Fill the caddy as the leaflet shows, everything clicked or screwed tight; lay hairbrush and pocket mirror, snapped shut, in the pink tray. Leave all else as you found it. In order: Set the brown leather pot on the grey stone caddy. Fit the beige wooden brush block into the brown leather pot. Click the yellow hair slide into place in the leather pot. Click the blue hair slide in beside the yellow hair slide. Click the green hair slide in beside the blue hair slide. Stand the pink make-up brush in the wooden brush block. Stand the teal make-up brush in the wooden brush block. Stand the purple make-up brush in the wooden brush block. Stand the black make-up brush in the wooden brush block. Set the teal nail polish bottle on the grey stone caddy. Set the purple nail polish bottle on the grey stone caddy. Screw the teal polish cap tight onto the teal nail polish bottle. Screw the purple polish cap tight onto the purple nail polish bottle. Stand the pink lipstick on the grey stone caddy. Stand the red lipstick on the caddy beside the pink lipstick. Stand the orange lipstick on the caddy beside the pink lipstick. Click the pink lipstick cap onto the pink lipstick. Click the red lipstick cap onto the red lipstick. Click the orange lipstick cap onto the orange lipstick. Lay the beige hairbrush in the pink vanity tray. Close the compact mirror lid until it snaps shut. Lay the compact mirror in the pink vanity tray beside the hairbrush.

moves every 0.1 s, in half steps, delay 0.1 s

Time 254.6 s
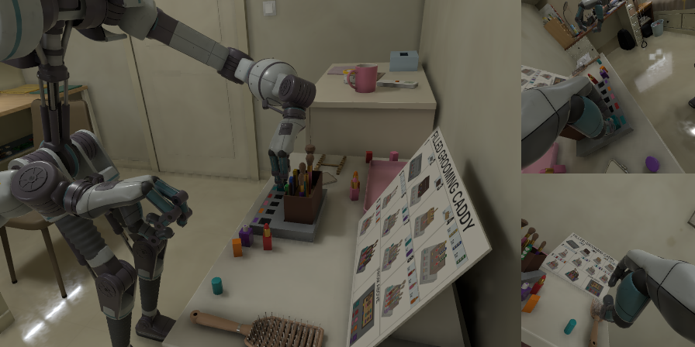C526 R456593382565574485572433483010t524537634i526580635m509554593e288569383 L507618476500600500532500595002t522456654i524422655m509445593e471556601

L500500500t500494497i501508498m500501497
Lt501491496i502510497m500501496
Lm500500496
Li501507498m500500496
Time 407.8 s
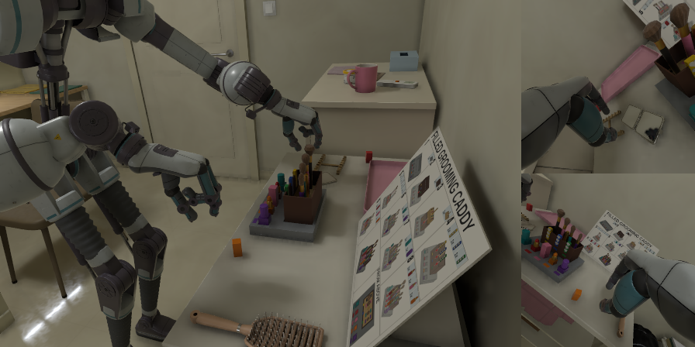C526 R463595403522597497596477487013t522534654i523582654m509554593e322567361 L531606509521595523404516521020t521471654i522414655m509446592e455566611

L593508555499498498500e508476519
L598508548e512480508
L599512542499498498500e516484497
L598516538499496498500e518490490
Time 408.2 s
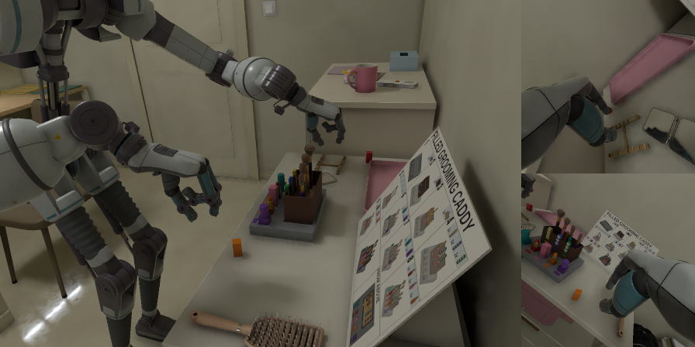C526 R463595403522597496596477487013t522534654i523582654m509554593e322567361 L550608520521595523403516520020t521471654i522413655m509446592e457561615

L594516531e520492483
L588516523499498498500
L581512518
L568514513
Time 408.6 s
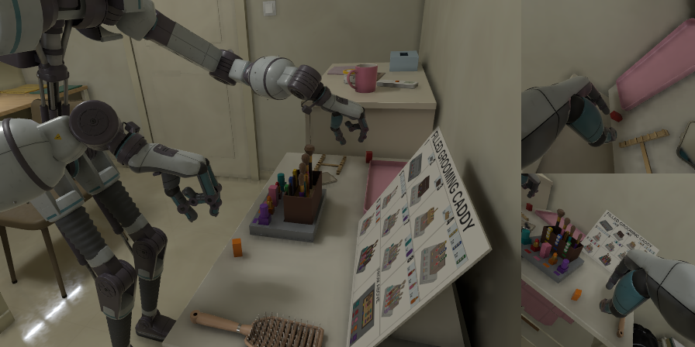C526 R464595403522597496596477487013t522534654i523582654m509554593e322567361 L570611526520595523403516517020t521471654i522413655m509446592e462559612

L562512511
L549512506499498498500
L539508503
L523506502
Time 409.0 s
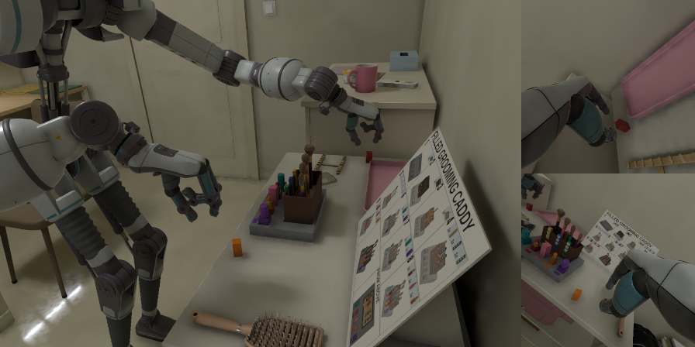C526 R463595403522597496597477487013t522534654i523582654m509554593e322567361 L582613529520595523403516516020t521471654i522413655m509446592e466559606

L510502499
hold
L500500500
hold
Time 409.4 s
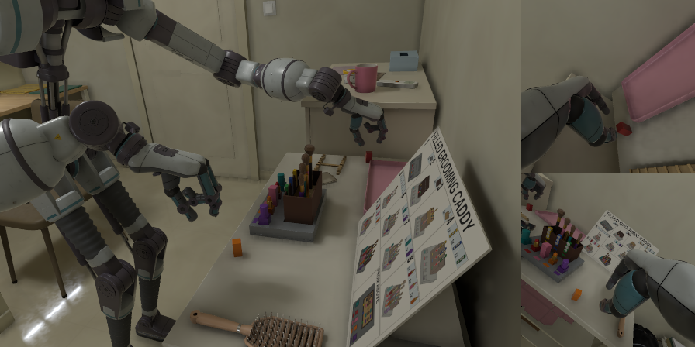C526 R463595403522597496596477487013t522534654i523582654m509554593e322567361 L584614529520595523403517516020t521471654i522413655m509446592e467559604

hold
L500518500
L498534501502498499500e497508497
L498546501
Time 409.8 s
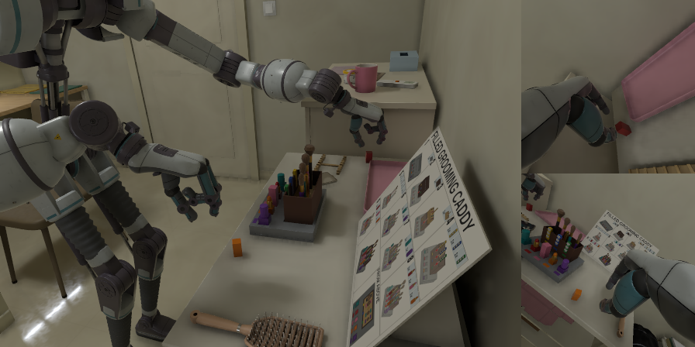C526 R463595403522597497596477487013t522534654i523582654m509554593e322567361 L584616529520595523403517516020t521471654i522413655m509446592e466560604

L500540503
L500534500
L498526501
L500514500
